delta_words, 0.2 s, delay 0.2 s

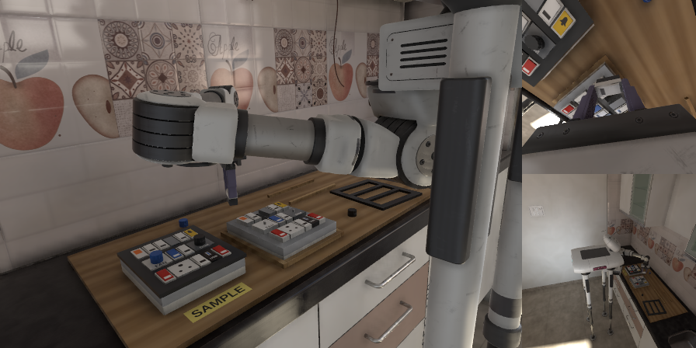R -96 265 814, 0 100 0, -25 0 97, 44. Base. Camera 1219, -2 27 96, 100 7 0

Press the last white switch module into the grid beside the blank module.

R right 66 down 27 away 9 ccw 26 close 14
